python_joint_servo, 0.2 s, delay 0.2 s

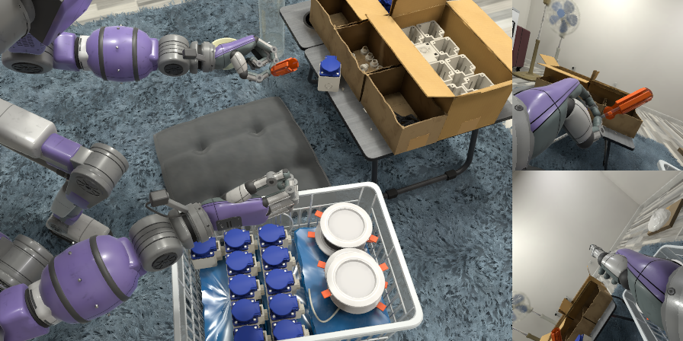R joints 63 12 -54 97 -159 6 -92, 529 197 508, -4 100 0, 100 4 0, 0, tips 65 96 79, 23 80 105, 5 84 111, -13 78 106. L joints 6 6 37 112 14 -2 72, 406 484 420, 89 -5 -46, -21 -93 -30, 0, tips 18 -37 107, 19 -52 108, 6 -44 63, -10 -42 56. Torso joints 21. Camera 751 -225 1166, -29 50 -82, 89 44 -4
right.servo_j([1.095, 0.204, -0.945, 1.694, -2.769, 0.109, -1.607])
right.gripper.move(0.000)
right.move_thumb(0.065, 0.096, 0.079)
right.move_index(0.023, 0.080, 0.105)
right.move_middle(0.005, 0.084, 0.111)
right.move_ring(-0.013, 0.078, 0.106)
left.servo_j([0.111, 0.105, 0.652, 1.961, 0.246, -0.032, 1.263])
left.gripper.move(0.000)
left.move_thumb(0.018, -0.037, 0.107)
left.move_index(0.019, -0.052, 0.108)
left.move_middle(0.006, -0.044, 0.063)
left.move_ring(-0.010, -0.042, 0.056)
torso.move(0.021)

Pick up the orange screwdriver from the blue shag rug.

right.move_thumb(0.064, 0.096, 0.079)
right.move_ring(-0.013, 0.079, 0.106)
left.servo_j([0.362, 0.077, 0.653, 1.832, 0.274, 0.126, 1.271])
left.move_thumb(0.019, -0.049, 0.099)
left.move_index(0.021, -0.041, 0.101)
left.move_middle(0.006, -0.045, 0.063)
